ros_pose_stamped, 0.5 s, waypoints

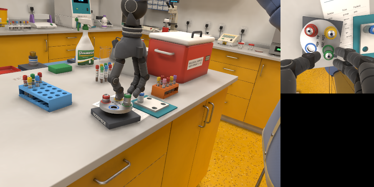R 604 2 106, -1 -1 -100, -42 -91 1, 29, tips 0 -26 177, 15 25 178, -15 24 178. Base. Camera 298 658 380, 34 -87 -36, -91 -40 10
pose: {position: {x: 0.6043, y: 0.0023, z: 0.1056}, orientation: {x: 0.976, y: -0.218, z: -0.002, w: 0.004}}
gripper: {position: 0.0285}
thumb: {thumb_x: 0.0000, thumb_y: -0.0264, thumb_z: 0.1767}
index: {index_x: 0.0152, index_y: 0.0249, index_z: 0.1783}
middle: {middle_x: -0.0152, middle_y: 0.0244, middle_z: 0.1778}
base: {forward: 0.0000, left: 0.0000, turn_left: 0.000}

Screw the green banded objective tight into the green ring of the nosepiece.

pose: {position: {x: 0.6012, y: 0.0019, z: 0.1050}, orientation: {x: 0.965, y: 0.263, z: -0.004, w: 0.002}}
thumb: {thumb_x: 0.0000, thumb_y: -0.0261, thumb_z: 0.1767}
index: {index_x: 0.0152, index_y: 0.0248, index_z: 0.1784}
middle: {middle_x: -0.0152, middle_y: 0.0242, middle_z: 0.1778}
base: {forward: 0.0000, left: -0.0001, turn_left: 0.000}
